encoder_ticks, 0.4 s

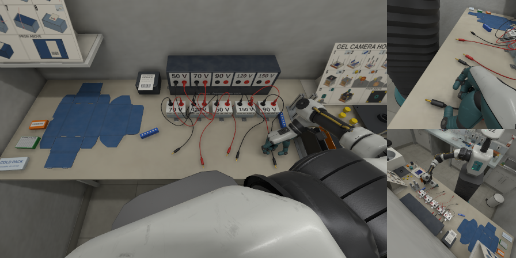R joints -20 63 82 109 -84 -77, 172 -447 27, -43 19 -88, 39 92 1, 23, tips 16 20 107, 17 72 108, 6 44 74, -10 40 66, -22 39 59. Torso joints 428. Base. Head -20 60. Camera 53 -29 713, 46 -17 -87, -34 -94 0
1817,2761,2979,3289,1089,1168,23,16,20,107,17,72,108,6,44,74,-10,40,66,-22,39,59,428,0,0,2048,1820,2733

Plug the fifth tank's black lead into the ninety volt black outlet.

1815,2767,2957,3302,1097,1164,10,17,28,105,18,60,105,6,44,74,-10,40,66,-22,39,58,428,0,0,2048,1820,2733
